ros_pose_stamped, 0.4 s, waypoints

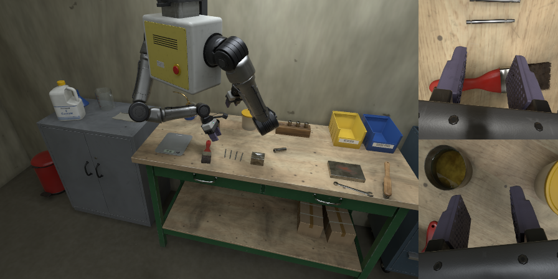R 397 38 202, 19 48 -86, 93 -38 0, 46. L 165 -50 107, 21 -41 -89, -90 -43 -2, 46. Base. Camera -721 -860 869, 60 59 -55, 70 -72 0
right_pose: {position: {x: 0.3966, y: 0.0383, z: 0.2022}, orientation: {x: -0.800, y: -0.538, z: -0.222, w: 0.149}}
right_gripper: {position: 0.0460}
left_pose: {position: {x: 0.1649, y: -0.0499, z: 0.1069}, orientation: {x: 0.820, y: -0.520, z: 0.205, w: 0.119}}
left_gripper: {position: 0.0455}
base: {forward: 0.0000, left: 0.0000, turn_left: 0.000}

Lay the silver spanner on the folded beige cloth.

right_pose: {position: {x: 0.3965, y: 0.0379, z: 0.2021}, orientation: {x: -0.800, y: -0.538, z: -0.222, w: 0.149}}
left_pose: {position: {x: 0.1646, y: -0.0504, z: 0.1069}, orientation: {x: 0.820, y: -0.520, z: 0.205, w: 0.119}}
base: {forward: 0.0662, left: -0.1142, turn_left: 0.001}
